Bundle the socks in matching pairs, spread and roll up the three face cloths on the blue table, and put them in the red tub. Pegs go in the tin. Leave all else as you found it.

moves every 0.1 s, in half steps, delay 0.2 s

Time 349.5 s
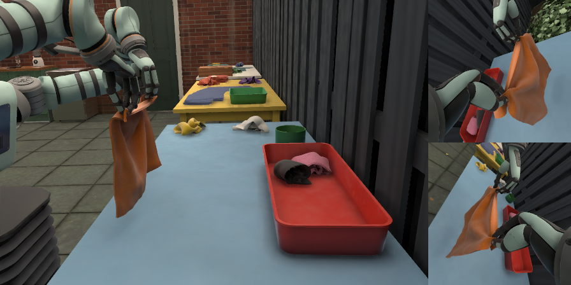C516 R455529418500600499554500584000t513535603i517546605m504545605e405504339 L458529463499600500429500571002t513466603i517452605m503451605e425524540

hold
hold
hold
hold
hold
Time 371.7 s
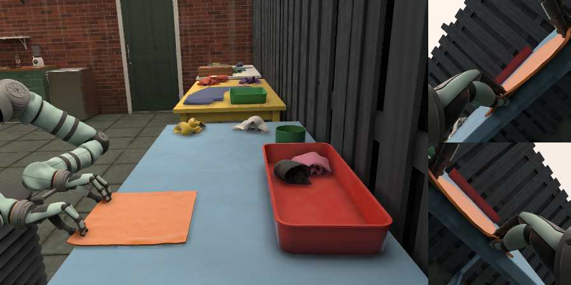C516 R420602424567574496574433496003t513529606i519545606m503545607e392576355 L422602466567574497426567503001t513469606i519455606m504456607e393582540

Rt501522492i498486494m501490495 Lt502477491i498515494m500509496
Li496515494m501509496
Li493511495
Lt502478492
hold
hold
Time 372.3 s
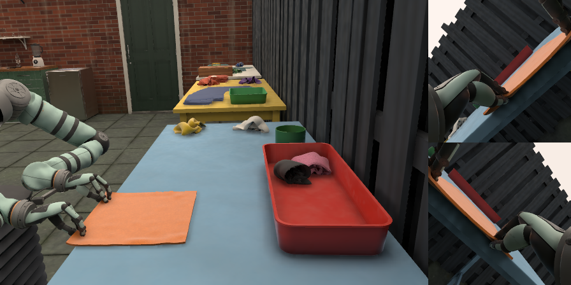C516 R420602424567574496574433496002t512529606i514541605m502544606e392576355 L422602465567574497426567503000t512467606i522460605m503457606e394582540

R499496499501500504500 L500498500501500504500m501509496
R499490499501500510500e499496493 L500494500501500510500
R499486499500500514500e499494490 L499488501500502514500
R501482499501500518500e503490492 L499482501501502518500
R503478500501500524500 L501480501501500524500
R503478500500500528500 L504480501501500527500
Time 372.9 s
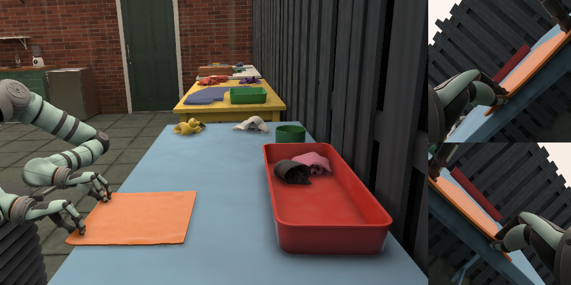C516 R420601424562579497578438496001t512529606i514541605m503543606e391575354 L422601465562579497422562504000t512467606i522460605m504457607e394582541

R504480499501500530500 L506480500501500530500
R507484499501500530500e514472491 L508482500501500530500
R511484497501500530500 L510484501501500530500
R513486499501500530500 L511486500501500530500e510496487
R513488499501500530500 L513488499501500530500t502478492e514494486
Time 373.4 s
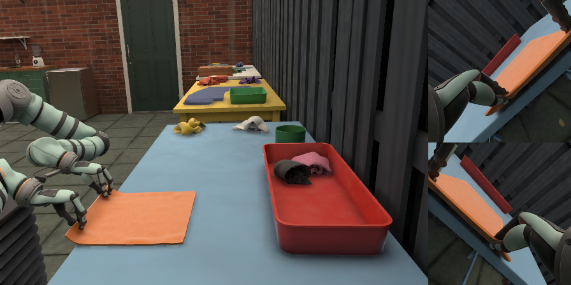C516 R421597424539592498592461496001t512528606i515540605m503543606e393572352 L423597465539592498408539505000t512467606i522460605m504458607e394582540

R513490499500500531500 L514488500501500530500e514492486
R514490500500500531500 L514490500501500530500e516488487
R514492500501500530500 L511494500503500531500
R513494499501500530500 L511494500503500531500
R513494499501500530500m501493497 L514494500501500530500e528464500
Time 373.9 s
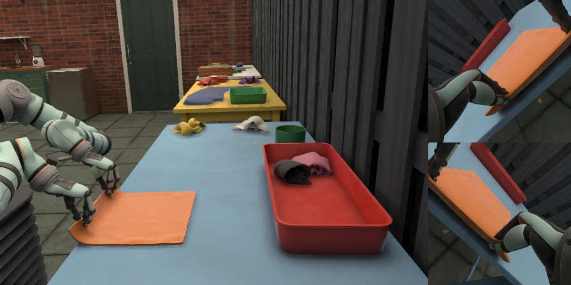C516 R424595424510599499599489495001t512528606i515540604m503542606e397563351 L426595465511599499401511505000t512467606i522460605m504458607e397581536

R514496497503500531500 L514496500501500530500e531452506
R516498499503500531500 L514496500501498530500
R516498499501500530500 L514496500501498530500
R516496499501500530500 L516496501501500530500
R516496499500500531500t502525492 L516496501501500530500
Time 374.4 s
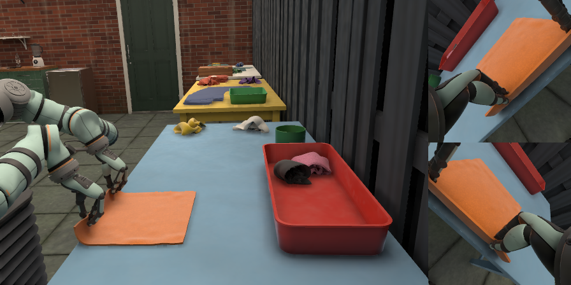C516 R427594424481598501598519496000t512527606i515539604m503541606e399558351 L430594465481598501402481505000t512467606i522460605m504458607e404571536

R516498499500500531500t502525491 L516498501501500530500
R516500499501500530500 L514498500500500531500
R514500497503500528500 L514500500501500530500e513490479
R513502499501500530500m501493497 L514504500501500530500e511494477
R513506499501500530500 L514506500501500530500e513492476
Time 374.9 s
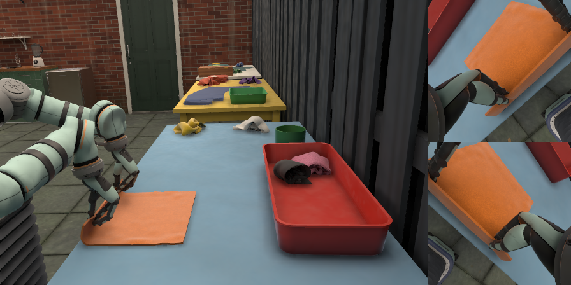C516 R431594424453588502588547496000t512527606i515539604m503541606e403554355 L433594465453588502412453504000t512467606i522460605m504458607e409565533

R516510499500500528500 L516508501501500530500e511492475
R516510499500500528500 L514510500501500527500
R511510500501500524500i501490496 L511510500501500524500
R507508499500500520500 L510508501501500521500
R506506497500500514500 L506506500500500514500
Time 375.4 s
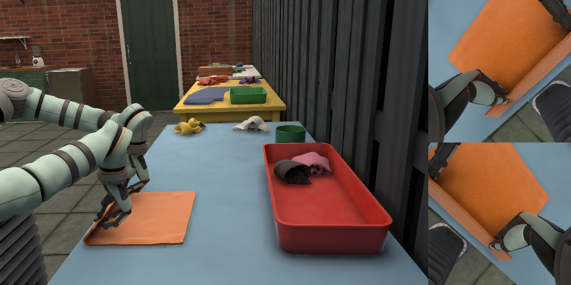C516 R435596423428569503569572497000t513527606i515539604m503540606e407553362 L437596465428570504431428503000t512467606i522461605m504458607e413561525

R504502499501500510500t500526490m501493496 L503502500500500508500
Rt499526491
Ri495492496 Lt502478492
R497498500 L497498500500500500500
hold
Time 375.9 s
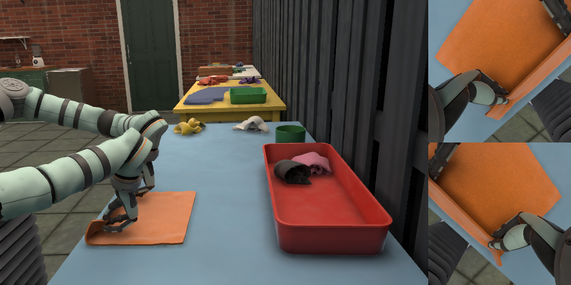C516 R437597423421561504561579498000t515529606i521538604m503539605e408553365 L439598465421561504439421503000t512467606i522461605m504458607e414561523

hold
Ri494490495
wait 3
L499498499
hold
L497496500
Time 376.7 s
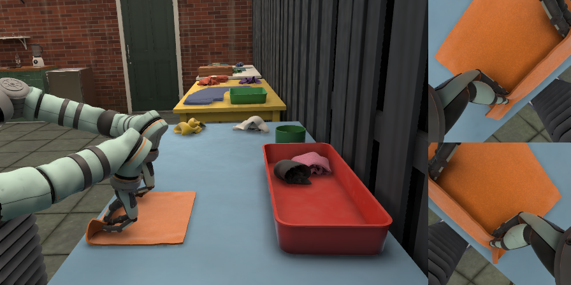C516 R437598423421561504561579498000t514532606i522540605m503538605e408553365 L439598465421561504439421503000t512466606i522461605m504458607e414561523

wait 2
R500496500499500501500 L500496500
R503496500 L503496500501500501500
R506498500500500503500 L504496501500500503500
R506498500 L504496501500500503500
R506496500500502503500 L506496500
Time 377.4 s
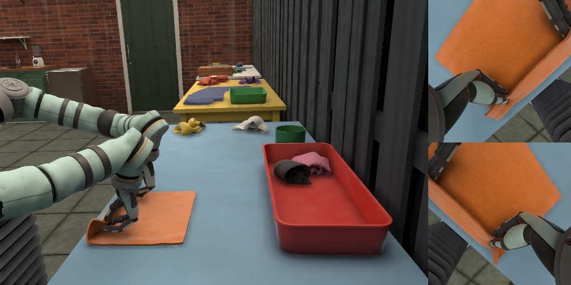C516 R437597423421561503561579497000t514532606i522540605m503538605e408552366 L439598465421561504439421503000t512466606i522461605m504458607e414560522

R503496500 L504496499500500503500
R501498499 L503496500
R500498500
L499496501
hold
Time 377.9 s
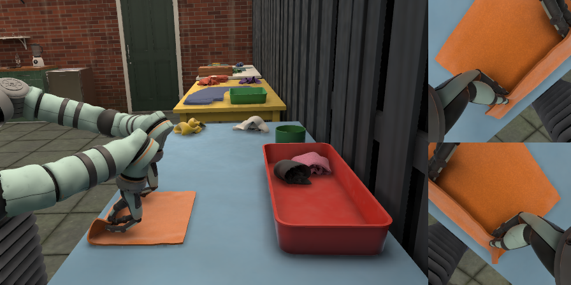C516 R439597423419559504559581497000t514532606i522540605m503538605e409552367 L441597465419559504441419503000t512466606i522461605m504458607e415559521

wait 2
Rt500519492i494491496m501497498 Lt502480493i495508496m500507496
Rt499510496i496498499m500503500 Lt501491496i496502498m499500497
Rt499499498i498507500m500510500 Lt501502498i497493500m499493498
Rt500494499i500510500m500512500 Lt501507499i499488501m500491499
Rt499493500i499509499m501512501 Lt502508499i499490500m501493500
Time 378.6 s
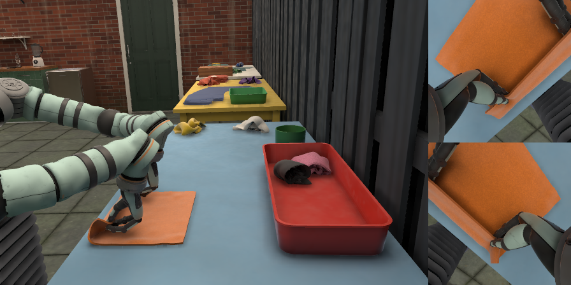C516 R439598423419559504559581497000t513533605i518542605m503540605e409552367 L441597465419559504441419503000t511466606i520459605m503457606e415559521

Rt500493500i499507499m501509501 Li498492499
R497496500499500501500t500498500i499504499 Lt501502500i499498500
Rm500505501 Li499501500m500499500
Rt500505499i500499500m500501500
Rt501510497i500495499m500498499
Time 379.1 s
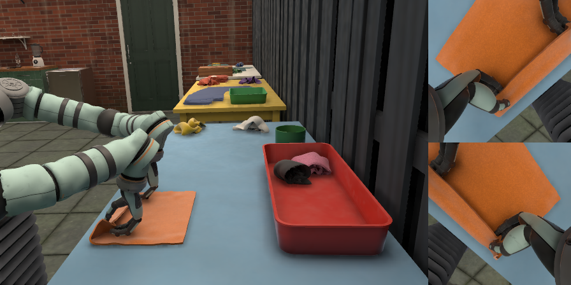C516 R439597423419559504558581496015t513526604i518554605m504553605e409552368 L441597465419559504441419503013t513473604i518447605m504448605e415559521

Rt502515496i500491498m500496499
Rt502513496i500491498m500496499
Rt501509497
Rt500506498 Lm499499501
Rt500502499i499496499m500499500
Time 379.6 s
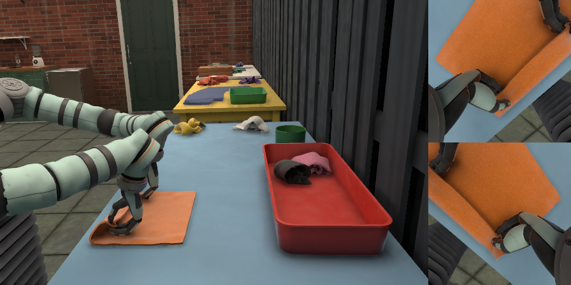C516 R439597423419559504558581496001t514537602i518550604m504549604e409552368 L441597465419559504441419503012t513473604i517448605m504449605e415559521

Rt499500500i499498499m500500501
Rt500498501i499499500
Rt500497501m500501501 Lm500499500
Rt500497501i500500501
hold
Rt500498501
hold
R499496499 Lm501499500
R497492500t500497501i500502500m500502501
R497490500501500499500t500495501m500503501
R497492500t500489500i500507500m500509500
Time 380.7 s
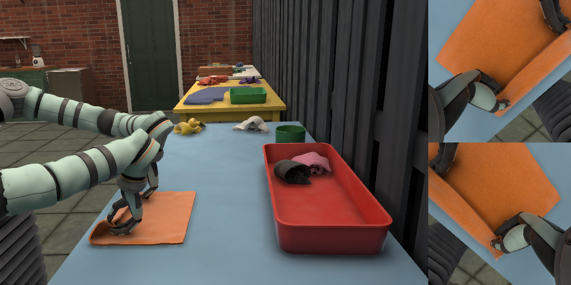C516 R439597423419559504558581496005t513532604i518551605m503549605e409552368 L441597465419559504441419503012t513473604i517448605m503449605e415559521

Rt500490500i500507500m500509500
R496496499500498500500i500507500m500508500
Ri500504499m500506500
hold
hold
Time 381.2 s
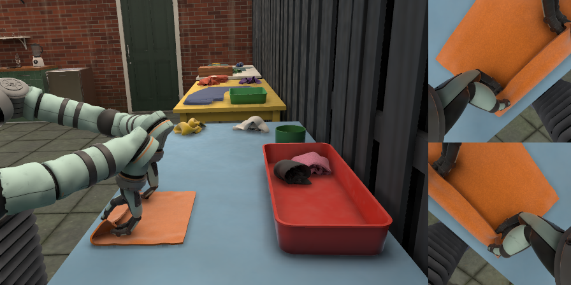C516 R439596423419559504559581497025t513521604i518559606m503558605e409551367 L441597465419559504441419503012t513473604i517448605m504448605e415559521

Ri499500500 Lm499499500
Lm499499501
Ri499499501
Rm501502501
Ri500498500
Ri500498500 Lm500499500
Rm500502501
Ri500498500
R500498500501500499500 L500496500
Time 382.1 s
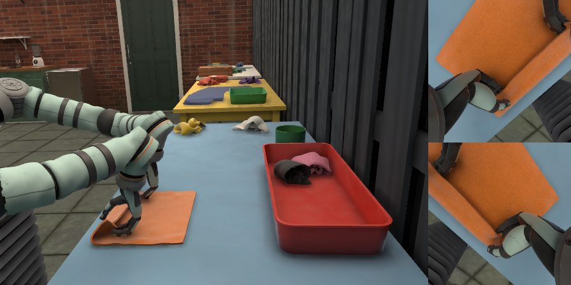C516 R439596423419559504559581497027t513520604i518560606m504559605e409551367 L441597465419559504441419503012t513473604i517448605m503448605e415559521

R507496499501500496500e500510506 L508494500500500494500
R514494494500500492500e500510506 L517492500500500492500
R516494493500502492500 L520490500500500492500
R516494493499502493500 L516490499500500492500m500501500
R507496496i500499499 L507494499
Rm500499500
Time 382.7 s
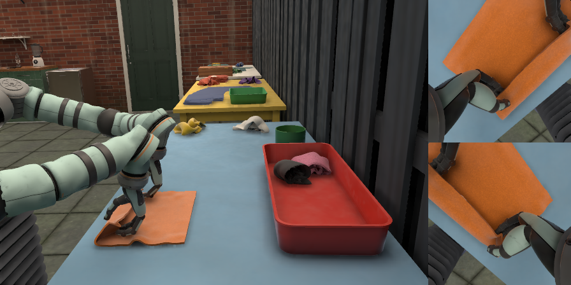C516 R442596422422563504563578497027t513520604i518558606m504560606e409552367 L445597465422562504438422503013t513473604i517448605m503447606e415559519

Rm500499500
Ri500501500
Ri500501501m500499500
hold
hold
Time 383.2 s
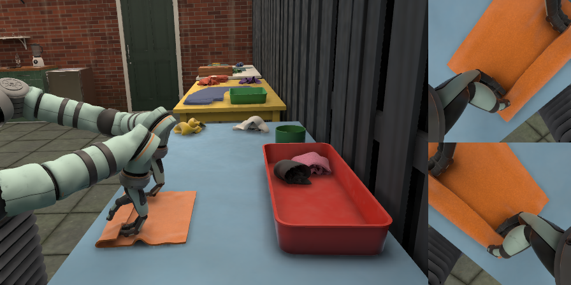C516 R443596422423564504564577497026t513520604i518558605m504560606e409552367 L446596464423564504436423503012t513473604i517448605m503449606e415559519

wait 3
R504494501500500497500t500499500i500502500m500501500 L501494499500500497500
R510492501501498496500t500495500i500505500m500505500 L503490497499500496500
R517490500500498494500 L506486497499500493500
R520488500500500492500 L507484496499500490500t500503500i500497500m500497500
R514484503500500486500 L503482497499500484500t500508500i500491500m500491500
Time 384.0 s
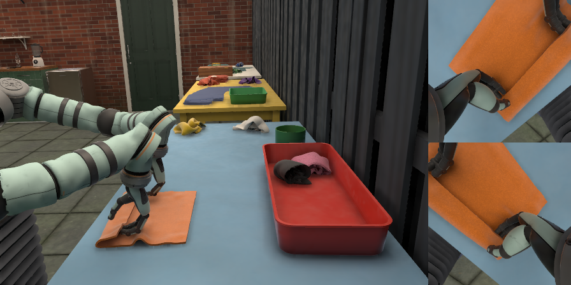C516 R445595422424565504565576497032t513517604i518562606m504562606e409551368 L447595464425566504434425503012t513473604i517448605m503449606e415558519

R506482503499500479500 L499482499499500479500t500511500i500488500m500488500
R497482500499500473500 L493482499499500473500t500509500
R490482499499500470500 L487484501499500470500
R486484500500500469500 L482488501499500470500
R483486500500500469500e484516473 L480488500499500470500
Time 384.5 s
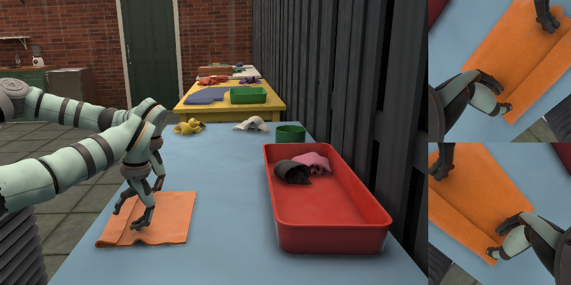C516 R449592422436577503576564497036t513515604i518563606m504564606e409551366 L448592463437578503423437504032t513483604i517438605m503438606e414559522

R482488501497500469500 L479490501499500470500
R479492501497500469500 L477494503499500470500e483526517
R472498500499500470500 L470498501499500470500e482530516
R465504502499500470500 L462504502500500472500
R459512502499500470500 L456510502500500472500
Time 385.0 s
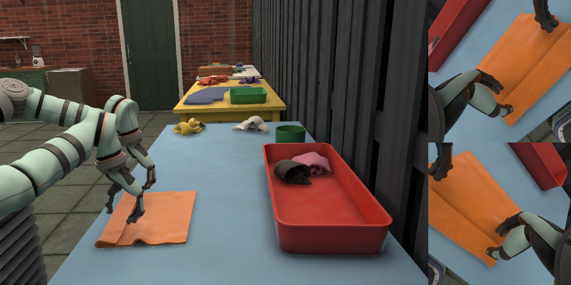C516 R445590422462592502592538496036t513515604i518563606m504564606e404553357 L444591464462593501407462505036t513485604i517436605m503436606e410563530

R459514502499500473500 L456514502499500473500
R466518503499500476500 L467516502499500476500
R479522501499500479500 L480518500499500479500
R490522501500500486500 L489522500500500486500
R494520500500500492500 L494520500500500492500
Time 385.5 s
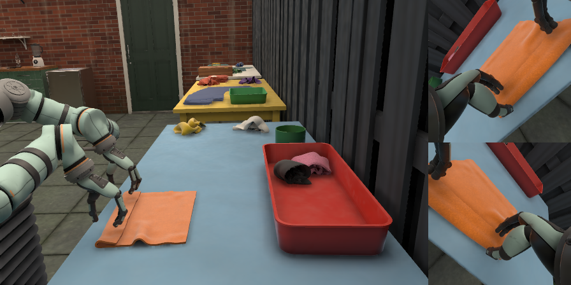C516 R436594422489599501599511496036t513515604i518563606m504564606e399559351 L435594464489599500401489505036t513485604i517436605m503436606e404571535

R497516500 L497516500
R497512500 L497512500500500497500
hold
Rm500500499
R499500501500500500500
